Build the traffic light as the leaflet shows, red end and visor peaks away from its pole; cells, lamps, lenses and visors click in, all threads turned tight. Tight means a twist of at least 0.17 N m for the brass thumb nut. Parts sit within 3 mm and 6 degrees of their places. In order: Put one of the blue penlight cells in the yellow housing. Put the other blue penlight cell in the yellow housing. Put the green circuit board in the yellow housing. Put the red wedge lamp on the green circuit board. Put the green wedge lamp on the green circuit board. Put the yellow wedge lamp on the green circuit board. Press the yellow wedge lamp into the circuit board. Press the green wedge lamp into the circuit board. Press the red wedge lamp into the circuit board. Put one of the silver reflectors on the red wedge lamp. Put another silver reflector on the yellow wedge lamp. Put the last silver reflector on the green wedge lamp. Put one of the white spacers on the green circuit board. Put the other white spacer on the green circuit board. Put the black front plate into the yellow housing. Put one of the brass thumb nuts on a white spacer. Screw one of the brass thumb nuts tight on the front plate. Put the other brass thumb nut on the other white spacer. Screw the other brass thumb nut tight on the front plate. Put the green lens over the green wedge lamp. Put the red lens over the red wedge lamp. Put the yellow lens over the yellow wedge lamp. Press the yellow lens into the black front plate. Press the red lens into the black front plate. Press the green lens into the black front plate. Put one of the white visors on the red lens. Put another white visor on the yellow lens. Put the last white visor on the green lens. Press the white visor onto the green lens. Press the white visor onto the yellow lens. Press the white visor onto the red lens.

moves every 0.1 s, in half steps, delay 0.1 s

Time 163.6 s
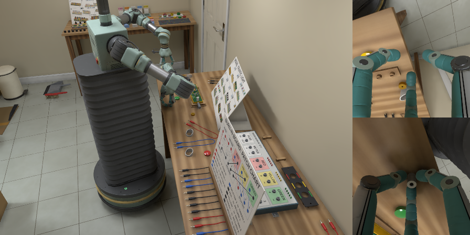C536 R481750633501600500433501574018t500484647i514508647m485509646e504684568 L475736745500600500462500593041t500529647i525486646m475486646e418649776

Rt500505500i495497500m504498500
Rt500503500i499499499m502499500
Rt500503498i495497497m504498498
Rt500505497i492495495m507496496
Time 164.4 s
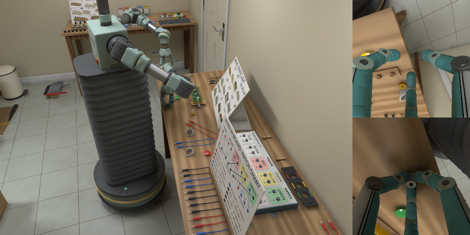C536 R481750633501600500433501574010t500488646i511506646m487507646e504684568 L475736745500600500462500593041t500529646i525486646m475486646e418649776

R500458503
R519446525500502500500
R540444553
R561450582500504500500
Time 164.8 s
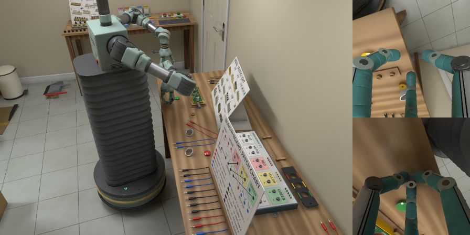C536 R482745635501600500433501575010t500488646i511506646m487507646e506681569 L475736745500600500462500593041t500529647i525486646m475486646e418649776

R574458600
R580464609500504500500
R582468613500504500500
R582468613
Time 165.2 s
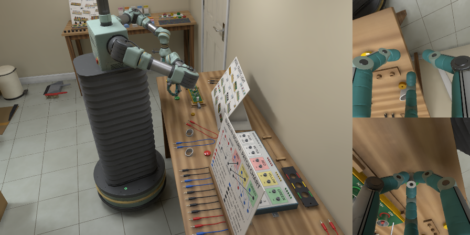C536 R493739649500600499435501576010t500488646i511506646m487507646e511677580 L475736745500600500462500593041t500529646i525486646m475486646e418649776

R582468613503504500500
R583468612503504500500
R583470612503504500500
R583470609501504498500
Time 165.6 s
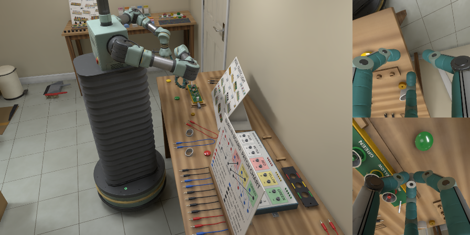C536 R506735667500600500436500577010t500488646i511506646m487507646e513673595 L475736745500600500462500593041t500529647i525486646m475486646e418649776

R576472604500504500500
R566474588501504498500
R550480569
R531486542501502498500
